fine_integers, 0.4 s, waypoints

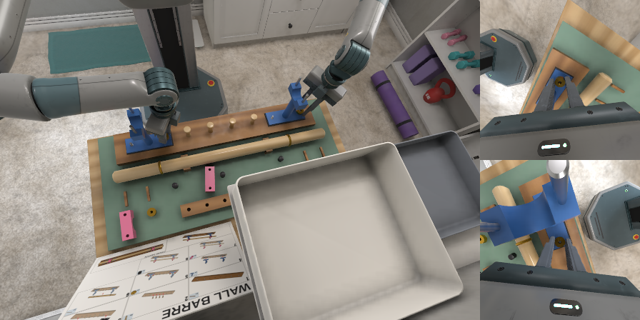R 499 -78 65, 0 -17 -98, -88 47 -9, 27. L 497 432 67, 0 -18 -98, 79 60 -11, 27. Base. Camera 838 16 772, -27 18 -95, 25 96 11
49921,-7836,6534,15523,-26206,2305,2738,49667,43151,6675,13526,27386,-2423,2738,0,0,0

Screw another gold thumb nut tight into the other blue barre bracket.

49917,-7821,6504,-501,-31310,2828,2494,49662,43207,6710,24737,16815,-1505,2446,-35,-30,-3
